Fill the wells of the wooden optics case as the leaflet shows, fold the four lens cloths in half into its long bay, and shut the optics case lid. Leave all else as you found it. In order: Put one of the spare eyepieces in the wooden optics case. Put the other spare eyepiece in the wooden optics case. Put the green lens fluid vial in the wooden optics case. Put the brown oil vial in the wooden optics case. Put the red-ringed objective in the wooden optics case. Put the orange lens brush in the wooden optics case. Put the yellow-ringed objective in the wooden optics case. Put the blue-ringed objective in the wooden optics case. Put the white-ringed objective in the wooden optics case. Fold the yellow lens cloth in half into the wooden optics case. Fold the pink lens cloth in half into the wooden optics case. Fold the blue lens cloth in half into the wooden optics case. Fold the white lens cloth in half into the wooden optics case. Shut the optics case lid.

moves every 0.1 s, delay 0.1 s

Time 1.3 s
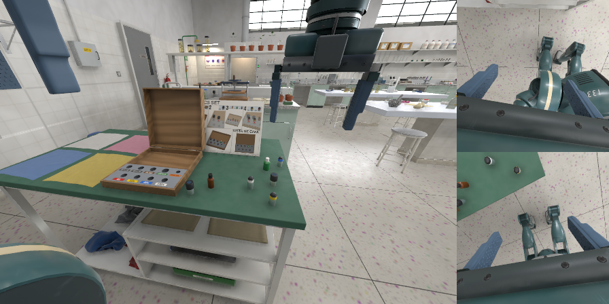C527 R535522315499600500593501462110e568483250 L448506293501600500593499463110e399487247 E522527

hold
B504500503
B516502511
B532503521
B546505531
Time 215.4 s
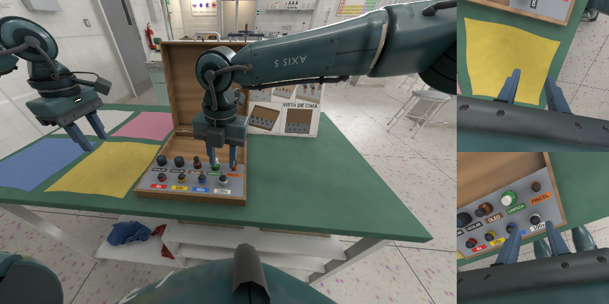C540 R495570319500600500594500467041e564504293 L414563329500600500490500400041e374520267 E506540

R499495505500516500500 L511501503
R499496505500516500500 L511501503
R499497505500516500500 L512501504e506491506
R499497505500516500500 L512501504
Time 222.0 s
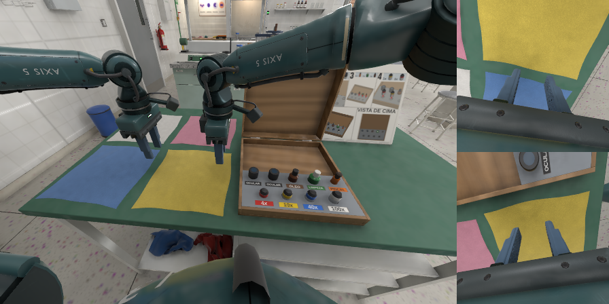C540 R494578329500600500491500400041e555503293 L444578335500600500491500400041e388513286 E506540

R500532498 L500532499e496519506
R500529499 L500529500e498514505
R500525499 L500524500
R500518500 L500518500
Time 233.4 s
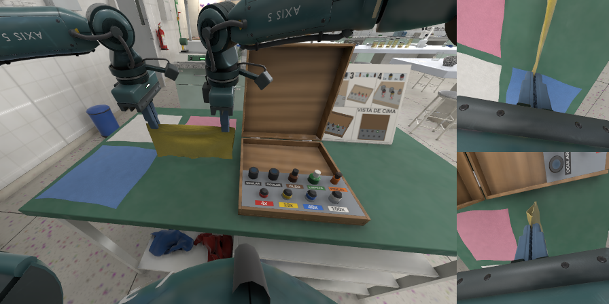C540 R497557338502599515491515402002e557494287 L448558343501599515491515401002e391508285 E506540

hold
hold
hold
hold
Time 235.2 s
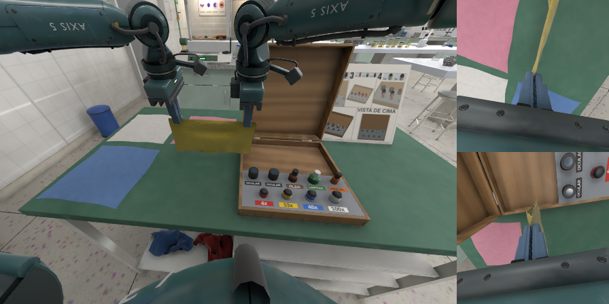C540 R515555343502598518491518402002e571493285 L466556348501598517492518402002e405503293 E506540

R533498508 L532498508502500500500
R532499507501500500500e521500492 L532499508502500500500
R532500506501500500500e520500492 L532500507502500500500
R533500506502500499500 L532500506502500499500
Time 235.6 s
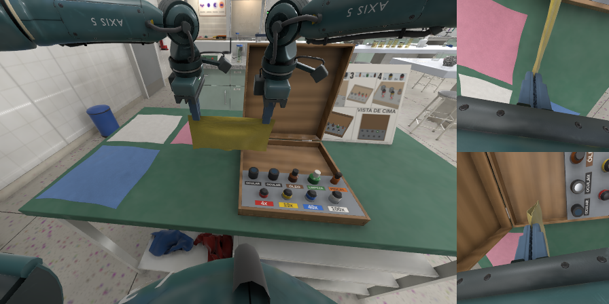C540 R529554346501598520491520402002e581494282 L480556351501598520492520402002e417501298 E506540

R533500506502500499500 L532500506503500499500
R533500505502500499500 L532500506
R533500505502500500500 L533501505502500500500
R533501505502500500500 L533501505502500500500
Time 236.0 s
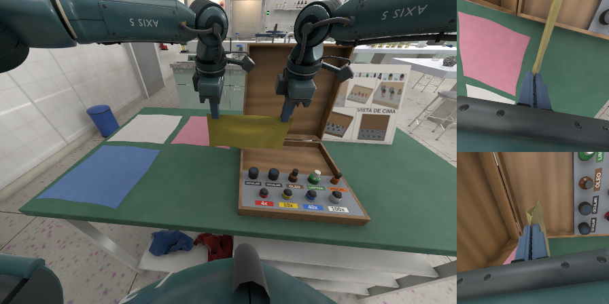C540 R543555348502597523492523403002e590495278 L494556353502597522492523403002e428501302 E506540

R533501506502500500500 L532501506502500500500
R533501507e516504491 L532501507502500500500
R532502508501500499500 L532501507
R532502509 L532502508
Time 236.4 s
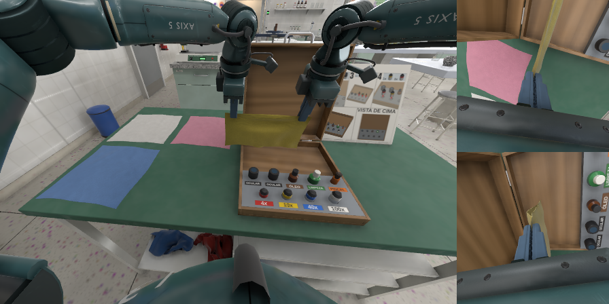C540 R556555351502597525492525404002e597497275 L507556356502597525492525403002e441502304 E506540

R531503510 L531503511501500500500
R530504512 L530504513
R528507515 L528506516
R525510517e507517507 L525509517
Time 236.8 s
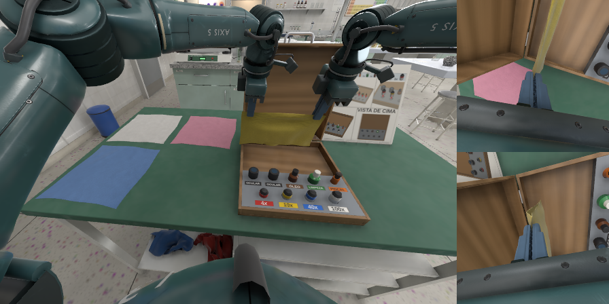C540 R569557356502597525492525404002e601502275 L520558361502597525492525404002e456507305 E506540

R519512518e504518510 L518512518
R512513516 L511512516
R505511512 L506511513
R502508508 L502508508
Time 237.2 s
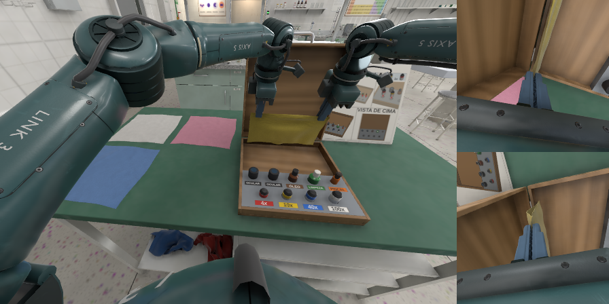C540 R575562362502597525492525404002e601507279 L525563368501597525492525404002e467514306 E506540

R501504504501500500500 L501504504
hold
R500500500 L500500500
hold
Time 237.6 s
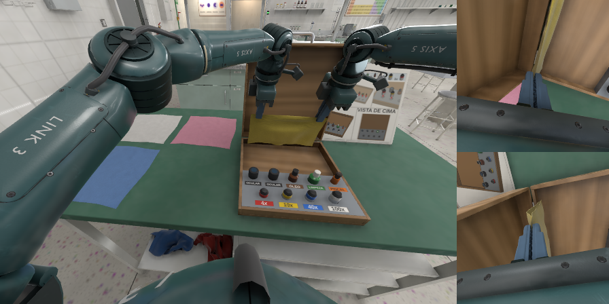C540 R575563363502597526492526404002e601508279 L526564369502597525492525404002e467515306 E506540

hold
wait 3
R500502500 L500502500
R500505500 L500505500500501499500
R501508500500501500500 L500508501
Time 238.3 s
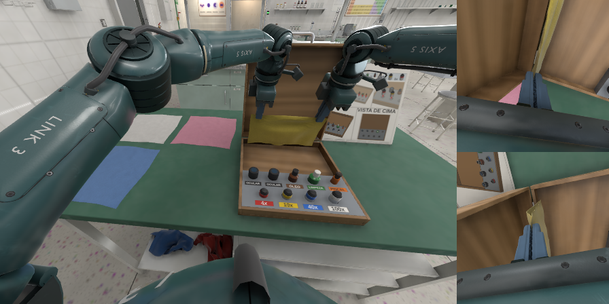C540 R575564363502597526492526404002e601508280 L526565369502597525492526404002e467515306 E506540

R500510499 L500510500
R500510497 L500510497
R500508494 L499508494
R499506491 L499507491
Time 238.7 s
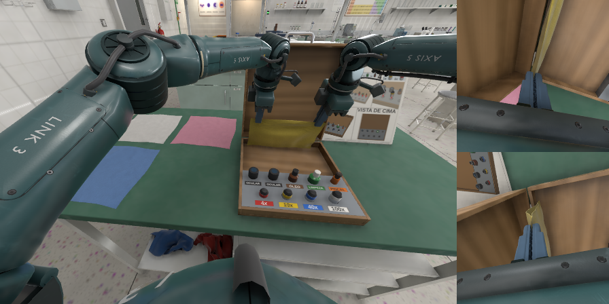C540 R575568362502597526491526404002e603509279 L526569367503597525491526404002e465515307 E506540

R499505490 L499506490
R499506490 L499506490
R499507491 L499507491
R500507492499500500500 L498507492
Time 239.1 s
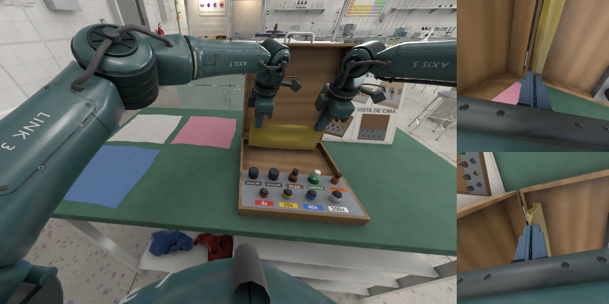C540 R574570358502597526491526404002e605510277 L525572363503597526491526404002e461514308 E506540

R500507492 L498507492
R499508491 L499507492
R499508491 L499508492
R500507491e507506497 L499508492
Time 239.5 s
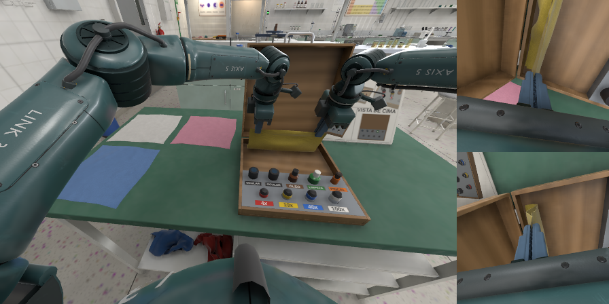C540 R574574354502597525491525404002e607510275 L525575360503597526491526404002e459513308 E506540

R500507492e508508497 L499508491
R500508492499500500500 L499508492499500500500
R499508492 L499508492
R499508492 L499508492
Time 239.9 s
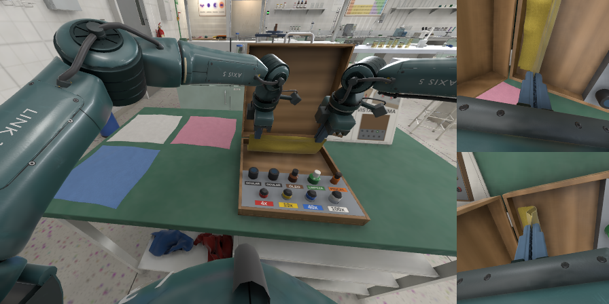C540 R574577351502597524491524403002e610513274 L525578356503597525491525404002e457513308 E506540

R500508492 L499508492
R500507493 L499507493
R499506494499500500500 L499506495499500501500
R500504495 L499505496
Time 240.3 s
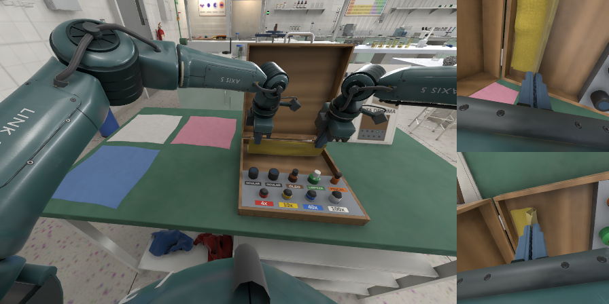C540 R573580348502597524491524403002e611513273 L524581354503597524491524403002e456513308 E506540

R500503497 L500504497
hold
hold
hold
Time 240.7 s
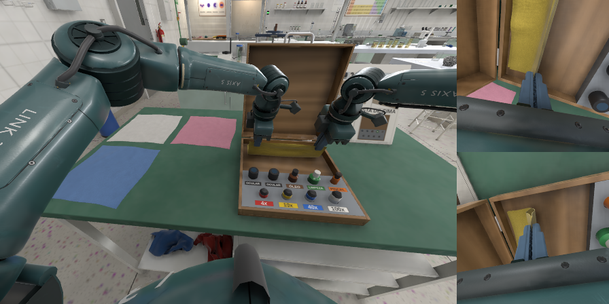C540 R573580347502597523491524403002e612514272 L524582353502597524491524403002e456513309 E506540

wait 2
R500501499 L499501499
R500503497 L499502497
R500504496499500500500 L499503496499500500500
R500504495 L499504496
R500504495499500501500 L499505496499500500500
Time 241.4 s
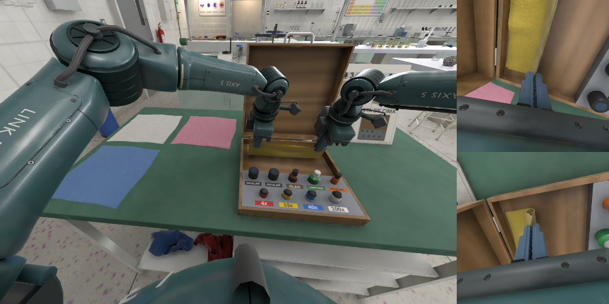C540 R573582346502597523491523403002e612514272 L524583352502597523491523403002e455514309 E506540

R501505495 L499505496499500500500
R500505496499500500500 L499504496
R500505496 L499504496499500500500
R500504496498500500500 L499504496
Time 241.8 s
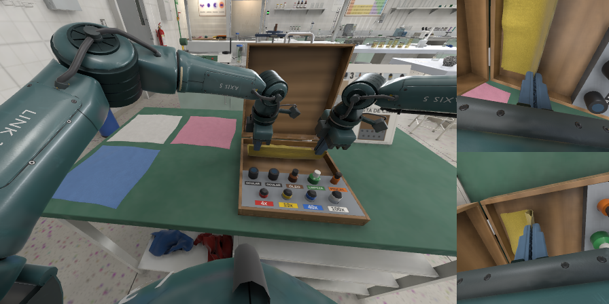C540 R573584344502598522491522403002e613515271 L524585350502598522491522403002e455514309 E506540

R500504495 L500504495499500500500
R500504495 L499504495499500501500e501498499
R500504495499500500500 L499504495498500501500e501499499
R500504496 L499504495e500499499
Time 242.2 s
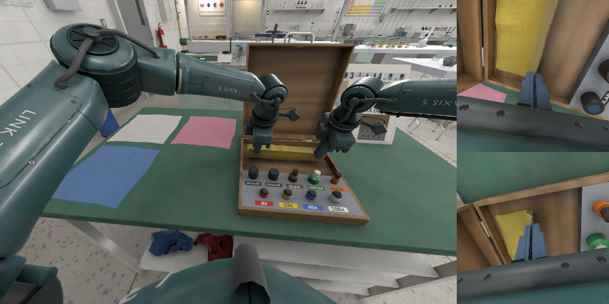C540 R573585342501598520491520402002e614515271 L524586348502598520491521403002e455514309 E506540

R500505495499500500500 L499505496
R500505495499500500500 L499504496499500500500
R500504495498500500500 L499504496
R500504496 L499504495498500500500
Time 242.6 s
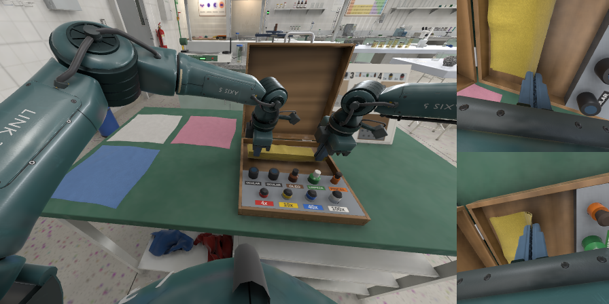C540 R573587340501598519491519402002e614516271 L524588346502598519491519402002e454514309 E506540

R500504495 L499504495
R500504495499500500500 L499504495
R500504495 L499504496499500501500
R500504496498500500500e502505500 L499504496
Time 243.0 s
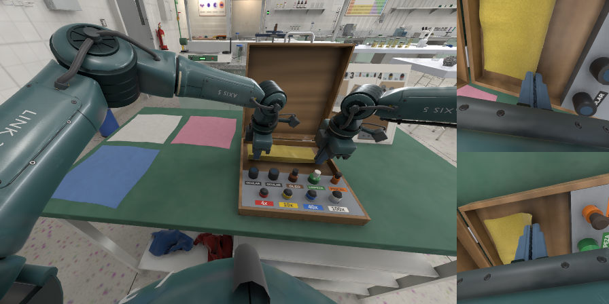C540 R573589339501599517491517402002e615517270 L523590344502598517491517402002e454514309 E506540

R500504495e503507500 L500505495499500500500
R500504495e503507500 L499505495499500500500
R500504495499500500500 L499504495498499500500
R500504496498500500500 L499504495
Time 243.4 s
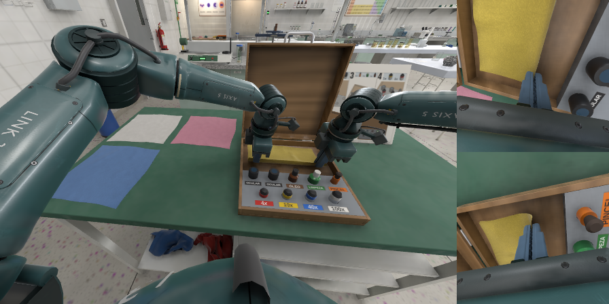C540 R572590336501599515491515402002e616519270 L523592342502599515491516402002e454515309 E506540

R500504496 L499504496498500501500
R500503496 L499503497
R501502497499500500500 L500502497
R501501498 L500501498500500500500
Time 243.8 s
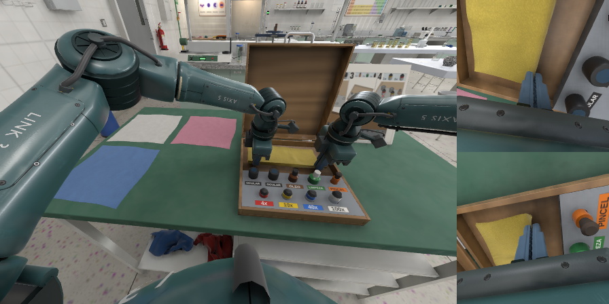C540 R572592335501599513491513401002e616520270 L523593340501599513491513401002e454516310 E506540

hold
R500500500500500499500
hold
hold
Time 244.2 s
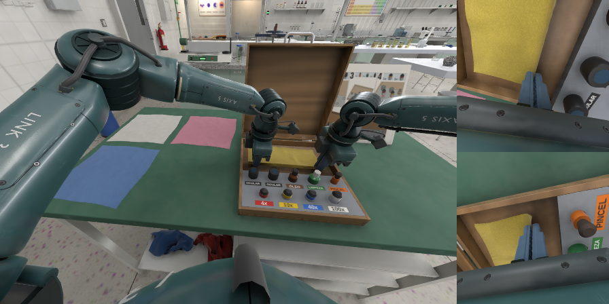C540 R572592335501599513491513401002e616520270 L523593340501599513491513401002e454516310 E506540

R501500500500500500522 L499500500500500500522
hold
R500500500
L501500500
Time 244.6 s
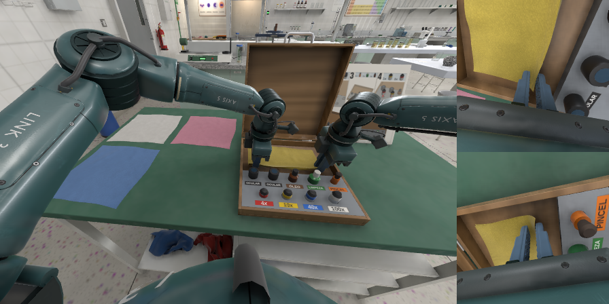C540 R573592335501599513491513401020e616520270 L523593340501599513491513401021e454516310 E506540

hold
hold
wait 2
R499494499 L500494499
R499486498499500500500 L500486498499500500500
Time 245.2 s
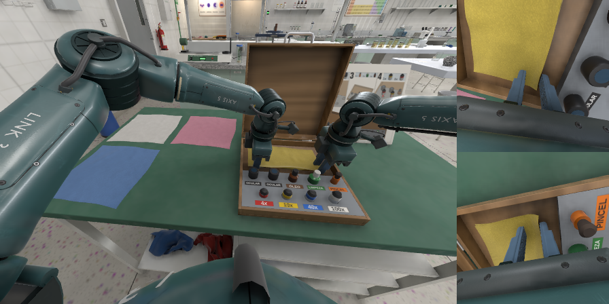C540 R572591334501599513491513401024e616519270 L523593340501599513491513401024e454515309 E506540

R500477498 L500477497498500500500
R500471498498500500500 L500472497497500501500
R500469497497500500500 L500468497497500501500
R499468497496500500500 L500468496496500500500
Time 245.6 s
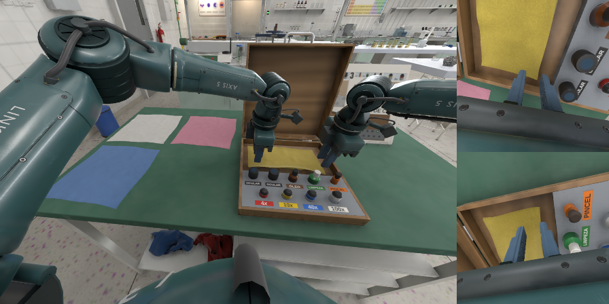C540 R572580333501599510491510401024e616516268 L523582339501600510491510401024e453511308 E506540

R499469496495500500500 L499468496496500500500
R498469495495500500500e494486498 L498470494496500500500
R496469492496500501500 L496470492496499501500
R493471490497500501500 L493471490496499501500
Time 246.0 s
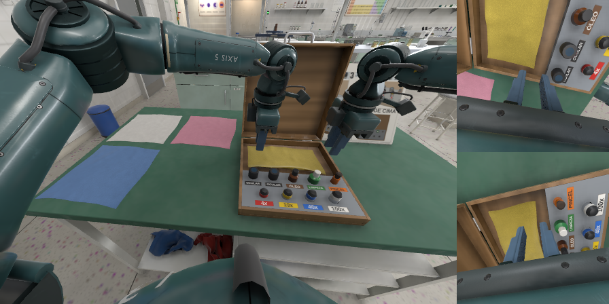C540 R571567331500600504491504400024e614511267 L522568336501600504491504400024e452507306 E506540

R491476490497500500500 L492475490497500500500
R491480491 L492480491498500500500
R493486493498500500500 L493486493
R496490495 L495491494499500501500
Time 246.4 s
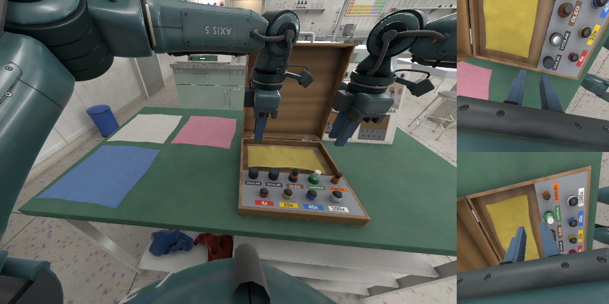C540 R568558327500600501491501400024e612507267 L519559333500600501491501400024e449502304 E506540

R498495498 L498496497
L500498499499500500500
L500500500
hold
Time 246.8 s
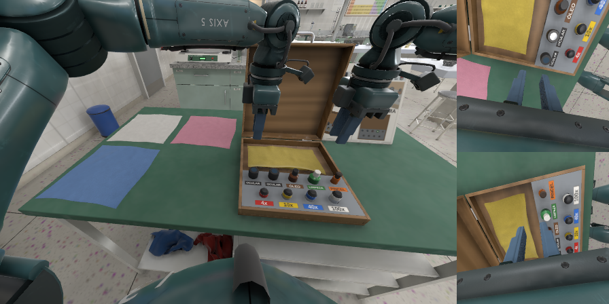C540 R567557327500600500491500400024e612507267 L518558332500600500491500400024e448502304 E506540

hold
hold
R491501501500500500476 L491500501500500500476
R480501502 L480500503
R467501504e482490515 L467500505501500500500
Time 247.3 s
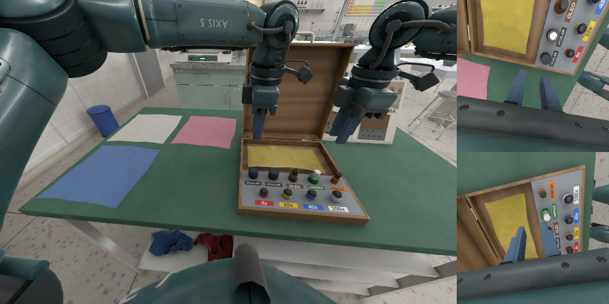C540 R565557327500600500491500400019e610506269 L516558332500600500491500400018e444502304 E506540

R459501507501501500500 L459501506
R455502509502501500500 L456502508501500500500
R454503510502500500500 L456504510502500500500
R455504510502500500500 L457504511
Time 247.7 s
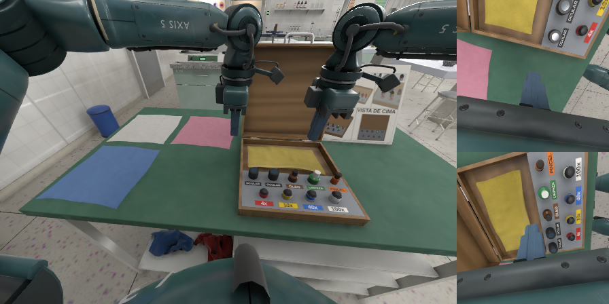C540 R548558330500600502491502400000e599503277 L499559335500600502491502400000e428502303 E506540

R455504511502500500500e466494520 L458503511502501500500
R456505512502500500500e465495518 L460504512502500500500
R456506514503500500500 L461505514503500500500
R457507516503500500500 L463507516503500500500
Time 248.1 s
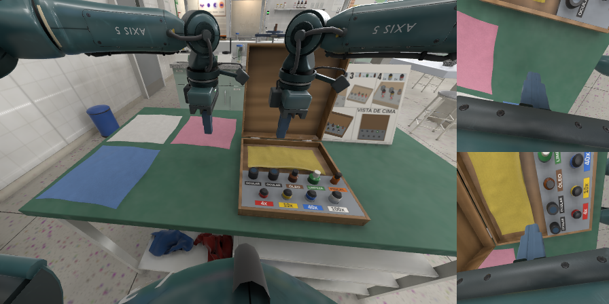C540 R530560335501600504491504401000e585501286 L482561340501600505491505401000e415504300 E506540

R458508518504500500500 L465508519503500500500
R459510520504499500500 L467511523503500499500
R460511522504500500500 L469512526504500499500
R462513524504500500500 L470515529504500500500
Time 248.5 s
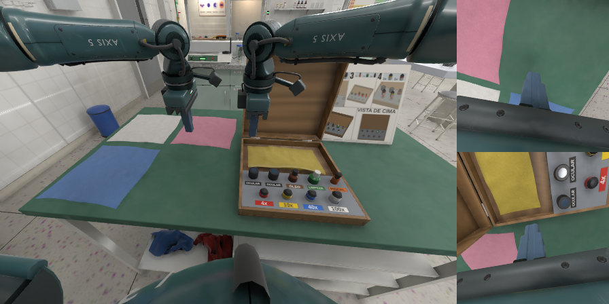C540 R512563343501600509491509401000e568504293 L467565349502600510491510401000e405509298 E506540

R465515525505500500500 L472516531504500500500
R471518527505500500500 L475518533504500500500
R476520530505500500500 L478521534505500500500
R483523533505500500500 L481524535505500500500e503512507
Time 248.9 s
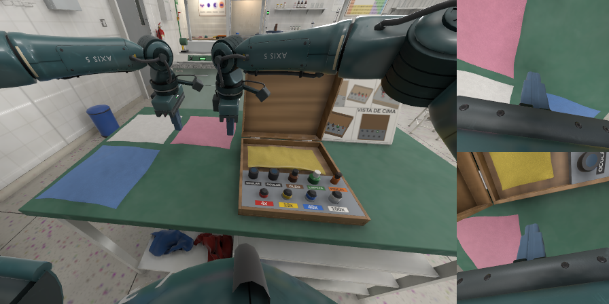C540 R498570354502599515491515402000e553512298 L456572362502599515491516402000e403515299 E506540

R488527534505500500500 L485525536504500499500
R493531533504500500500 L489526534504500499500
R495533531504499500500 L492529531504500500500
R498532523 L495530523
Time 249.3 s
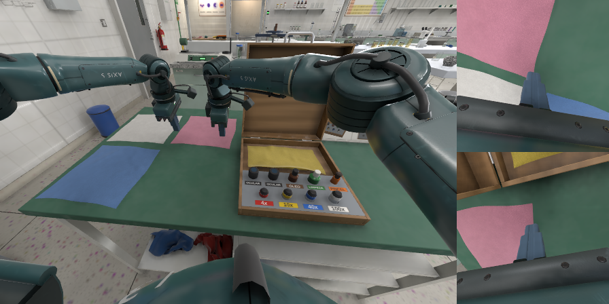C540 R493582367502598520491520403000e541525300 L450583376502598521491521403000e407521303 E506540

R500530515 L499528514
R501524508 L500523507
R500516504 L500516503
R500508502
